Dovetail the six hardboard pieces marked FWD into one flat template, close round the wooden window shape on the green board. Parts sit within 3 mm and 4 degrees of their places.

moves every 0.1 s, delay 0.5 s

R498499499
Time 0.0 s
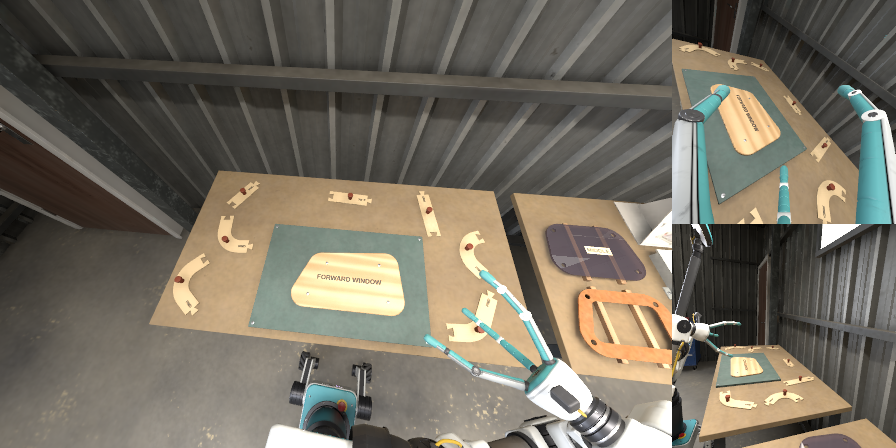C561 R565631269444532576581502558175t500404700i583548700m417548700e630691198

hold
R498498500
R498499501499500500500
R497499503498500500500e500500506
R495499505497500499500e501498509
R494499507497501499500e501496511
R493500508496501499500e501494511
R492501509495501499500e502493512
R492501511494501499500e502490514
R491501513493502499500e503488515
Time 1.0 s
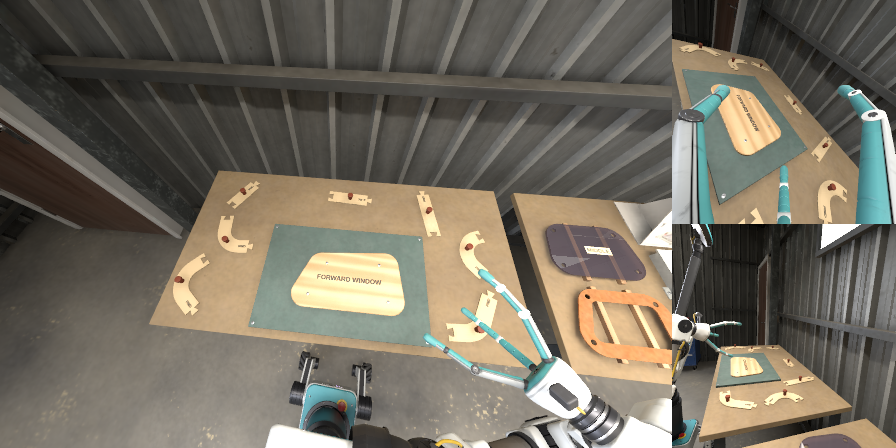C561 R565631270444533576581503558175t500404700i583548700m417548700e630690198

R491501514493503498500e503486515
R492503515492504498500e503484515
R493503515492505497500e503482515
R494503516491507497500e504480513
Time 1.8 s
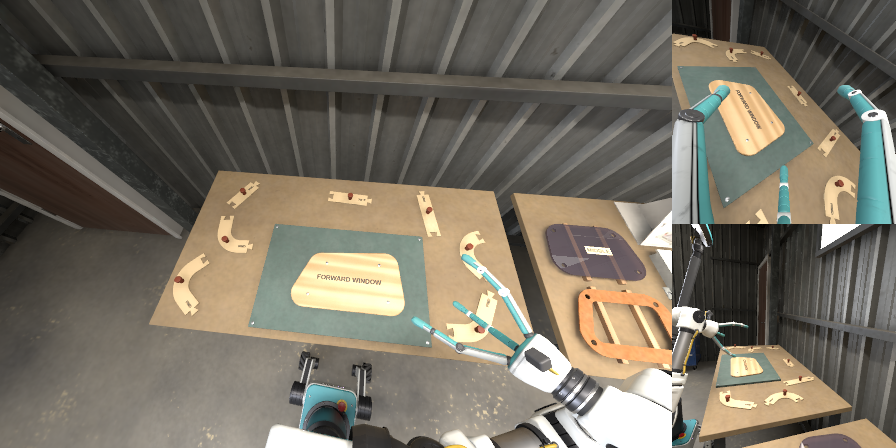C561 R561633278448545573584508554175t500404700i583548700m417548700e633680206

R506505516491514496500
R510506515491515496500e503475500
R514506514492517497500e503476494
R518506513492519497500e503475491
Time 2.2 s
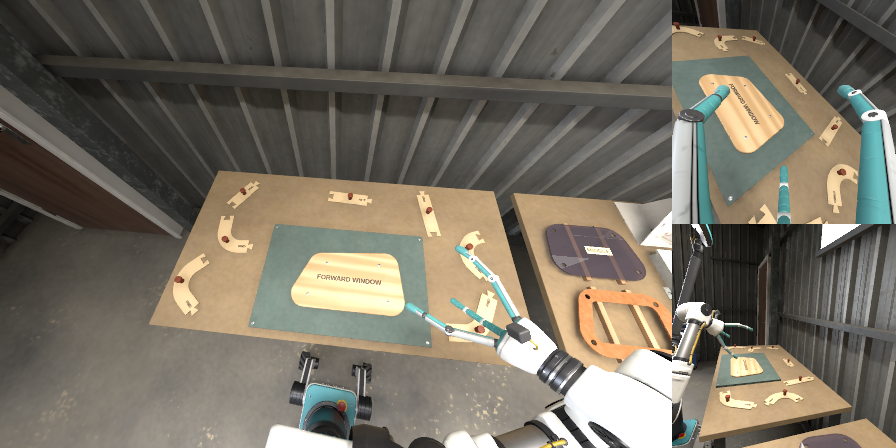C561 R561636283457555572589511545175t500404700i583548700m417548700e634671210

R521505511493520497500e503474487
R525506510493521498500e502474484
R529506508494522498500e502475480
R532505506494523499500e503478478
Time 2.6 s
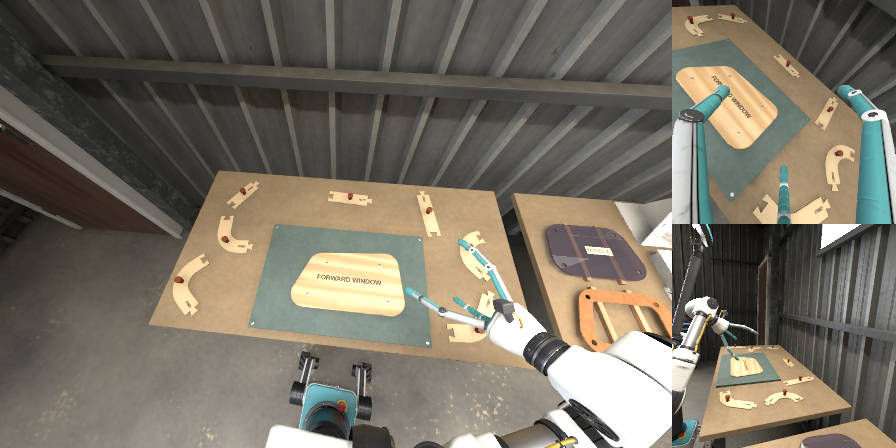C561 R565639289471564571595511529175t500404700i583548700m417548700e635661212

R535505503495524499500e503481477
R537505501496524500500e502485478
R538505499497524501500e502487477
R538505497498524501500e502490478
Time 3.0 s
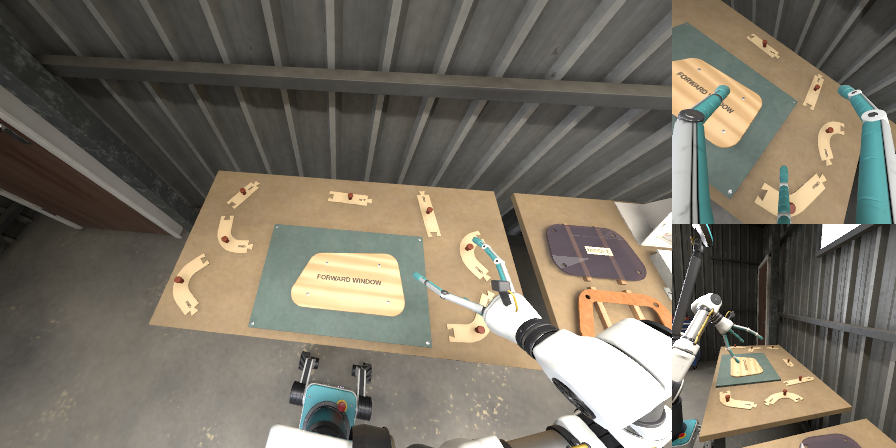C561 R574642293489571569599510505175t500404700i583548700m417548700e636653211

R538506495498524501500
R538506493499523502500
R537507492499522502500
R536507491499521502500
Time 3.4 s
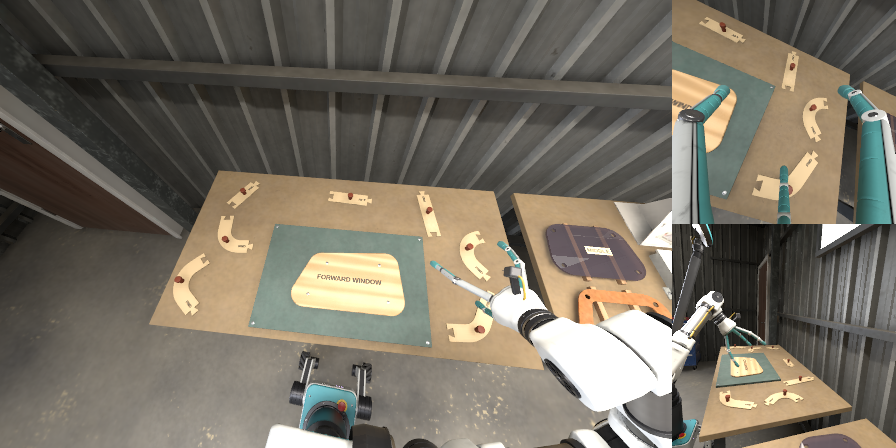C561 R587645294508575565597509478175t500404700i583548700m417548700e636645206

R533507490499520502500
R531507490500519502500
R528507490500517503500
R525507490500516503500
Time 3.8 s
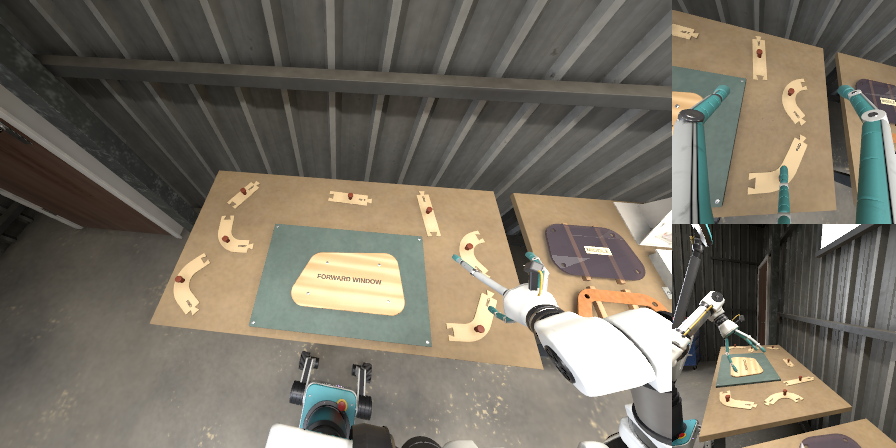C561 R601648292523577560587511453175t500404700i583548700m417548700e637643201

R522507491500514502500
R519507492501513502500
R517506492501511502500
R514505493501509502500
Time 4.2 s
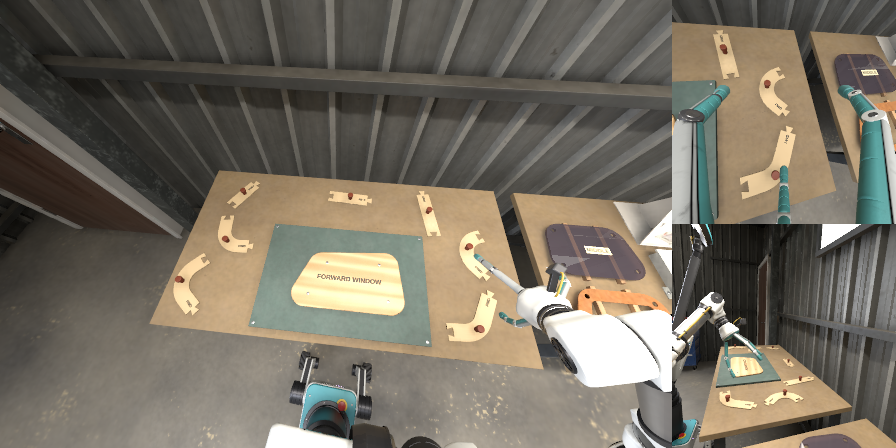C561 R614651289533578553574513434175t500404700i583548700m417548700e637644197

R511504494500507501500
R508503496500506501500
R505502496
R503500497500503500500
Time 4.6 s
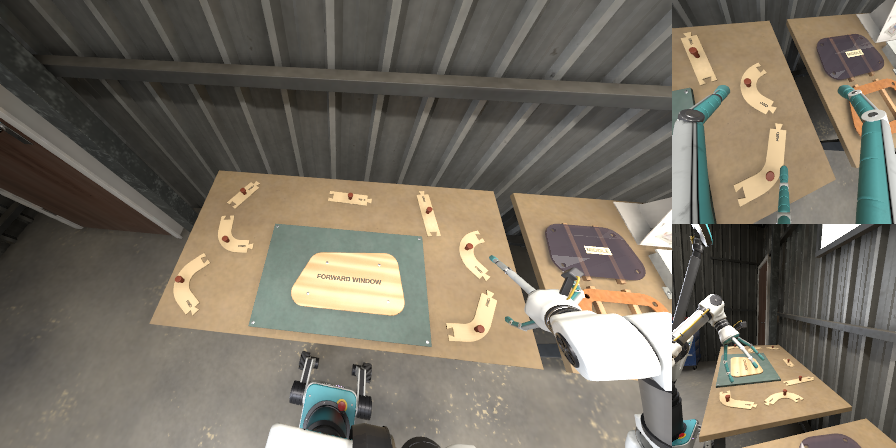C561 R622654286539579547562515423175t500404700i583548700m417548700e637646194

hold
hold
hold
hold
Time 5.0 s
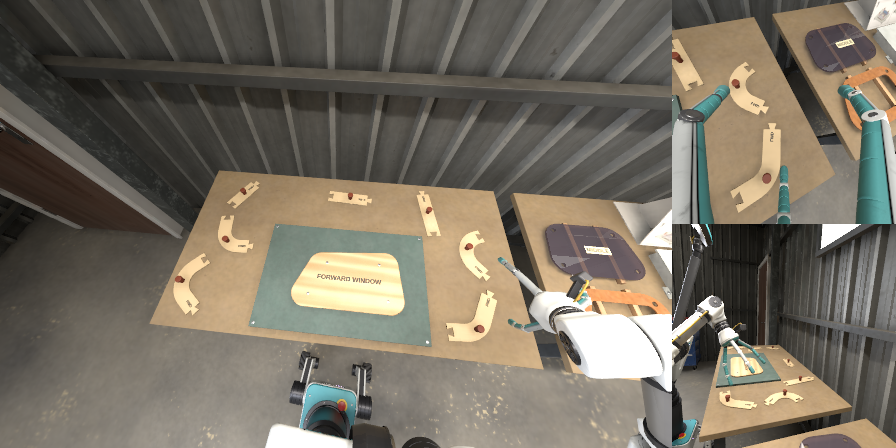C561 R626655284541580544555517418175t500404700i583548700m417548700e637646191

hold
R498498499
R497497499
hold
hold
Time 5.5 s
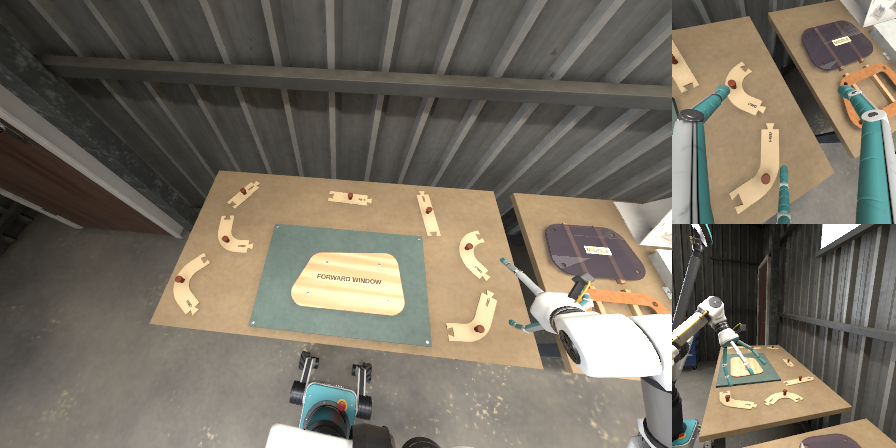C561 R627656283542580543553517417175t500404700i583548700m417548700e637646191

R498498499
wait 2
R496501497498500502500t500504500i496498500m504498500
R493504494496500504500t500510500i491495500m508495500
R488510488492500508500t500512500i490494500m510494500
R484515484488500512500t500511500i491494500m510495500
R482516482487500513500t500511500i490495500m510495500
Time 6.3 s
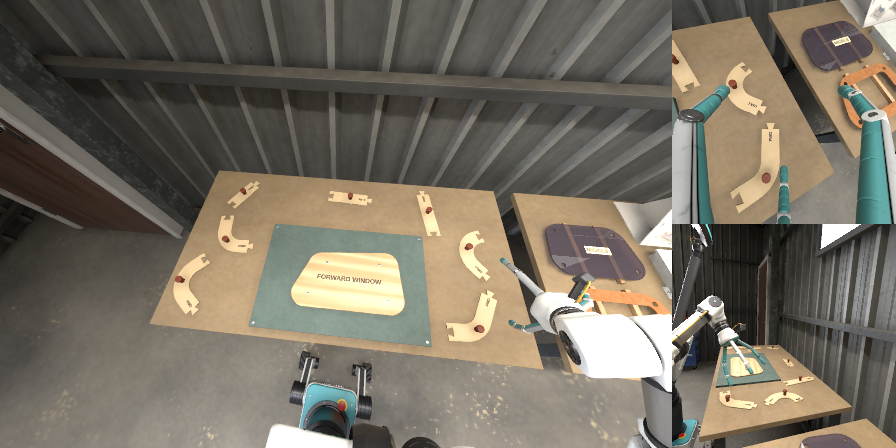C561 R626655283542580543553517417175t500404700i583548700m417548700e637646191

R483515484487500512500t500511500i490495500m509495500
R484514485488500511500t500511500i490495500m509494500
R485513484489500511500t500511500i491494500m509494500
R484516482487500512500t500511500i491494500m509494500e499495492
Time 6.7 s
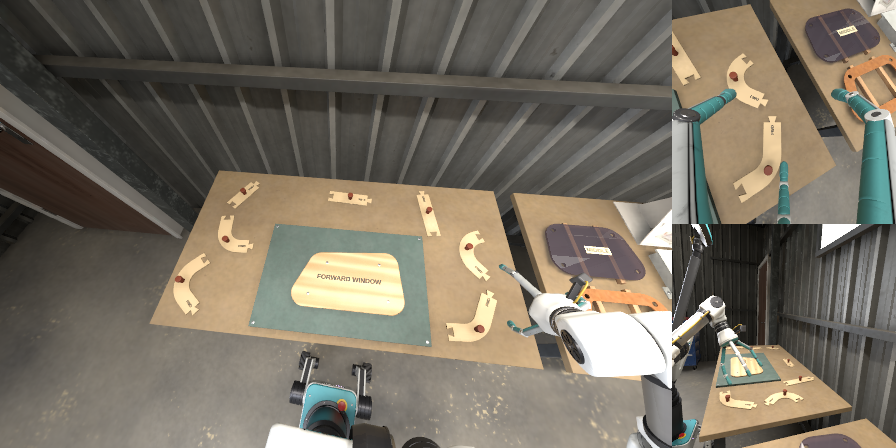C561 R624658281538584539552515416156t500415700i573542700m426542700e637646192

R482520481485500514500t500511500i490494500m510495500
R480524480484500515500t500511500i490494500m510495500
R480528481485500514500t500511500i490494500m510495500
R484529484488500512500t500512500i490494500m510494500
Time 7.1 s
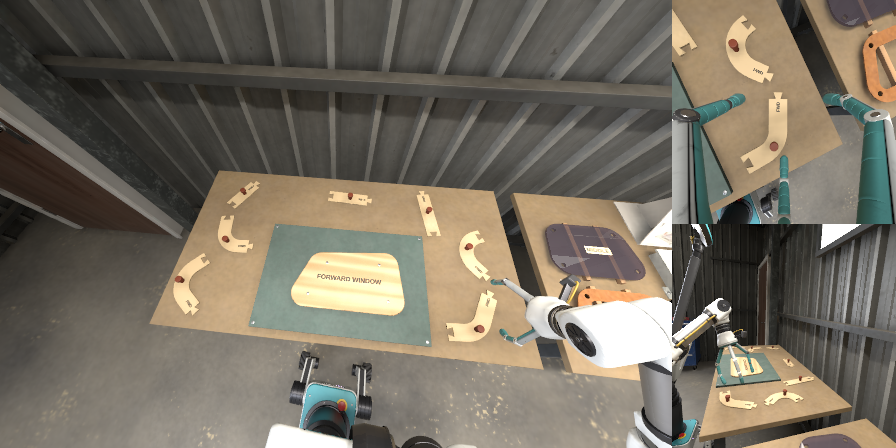C561 R618664275525593526551510414129t500429700i561536700m438536700e637645193

R489527489492500508500t500512500i490494500m510494500
R493522493495500505500t500512500i490494500m510494500
R496516496t500512500i489494500m510494500
R498510498t500512500i489494500m510494500
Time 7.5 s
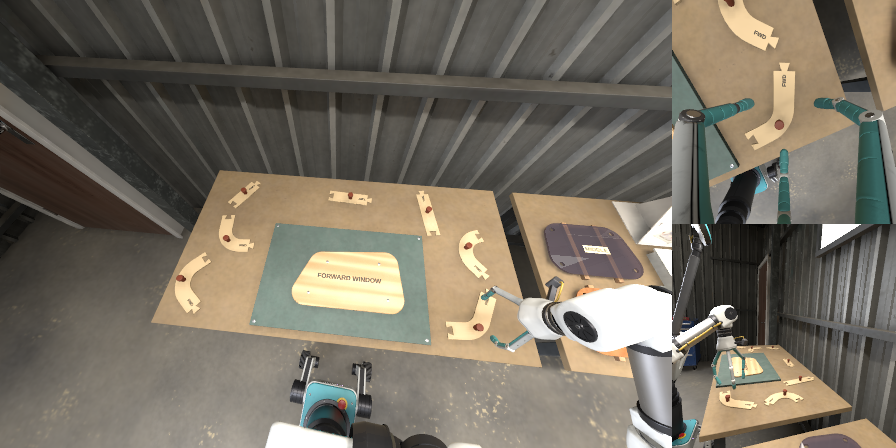C561 R611673269510599510550504413100t500444700i549528700m450529700e637644192

Rt500513500i489494500m511494500
Rt500511500i489494500m511494500
Rt500506500i495497500m505497500
Rt500503500i496498500m505497500
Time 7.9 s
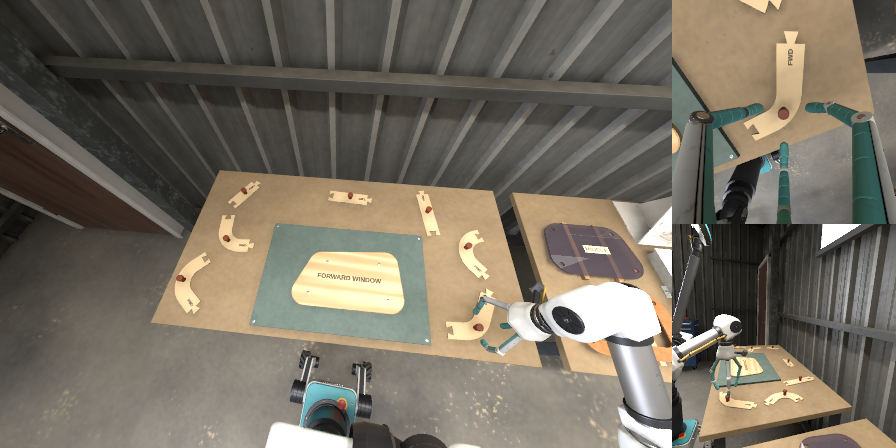C561 R607682265500600500549500413071t500459700i536521700m463522700e637647190

Rt500504499i496498499m504497499
Rt500501500i498499500m502499500
R498501500m501499500
R498505500
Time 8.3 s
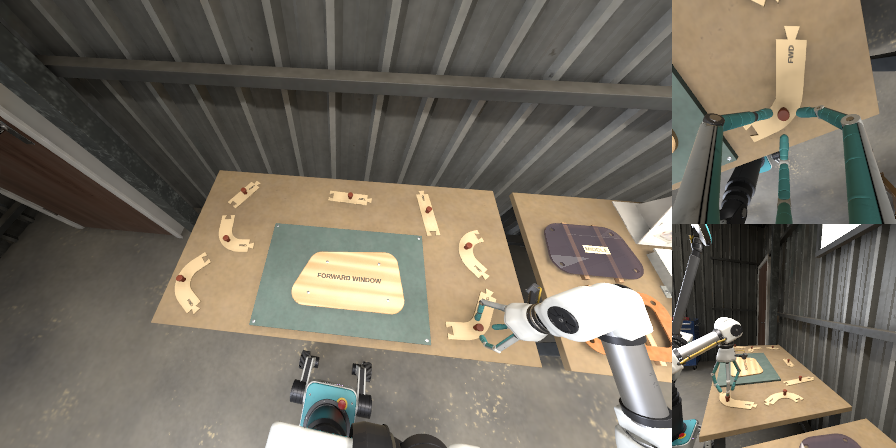C561 R607684264500600500549500413040t500475700i523513700m476514700e637648189

R498510499
R499514499
R499516499
R499516499t500503500i498499500m502499500
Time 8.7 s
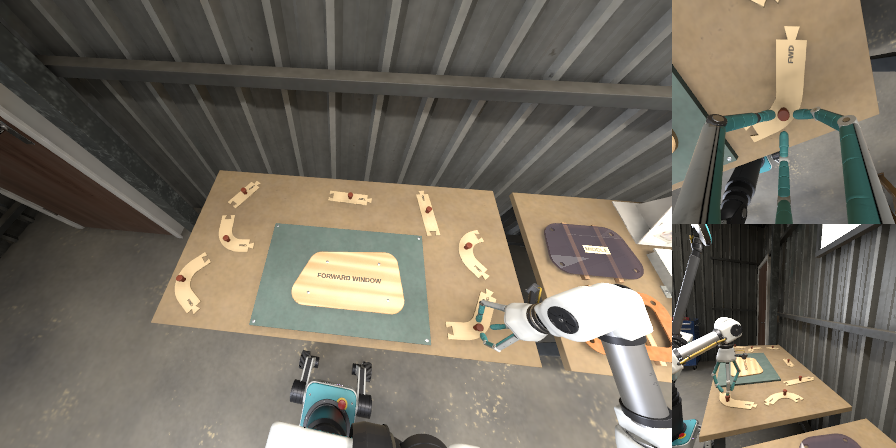C561 R607684264500600500549500413033t500478699i520511699m479512699e637648189

R498514500t500502499i497498499m502499499
R499511499t500507498i492495498m508495498
Rt500503500i497498500m503498500
R499503499t500503499i496498499m504498499
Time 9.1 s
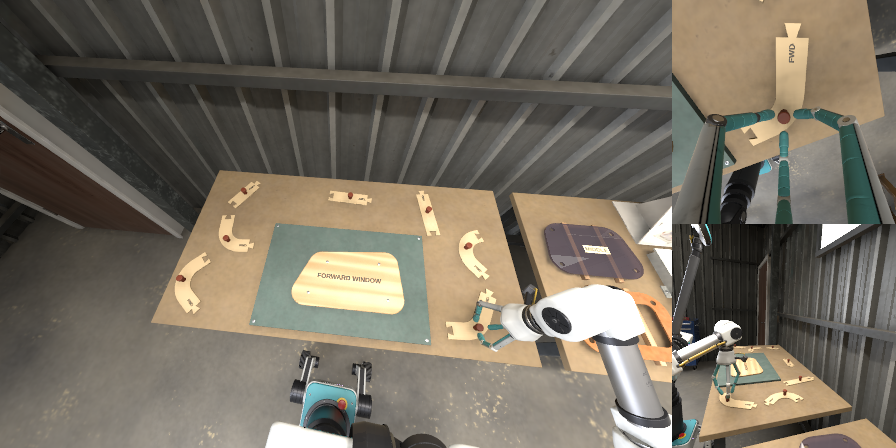C561 R607687264500600500549500413034t500477700i520512700m480512700e637649188

Rt500498501i502501501m499501501
Rt500501501i499500501m501500501
Rt500502501i498499501m502499501
Rt500504500i496498500m504498500
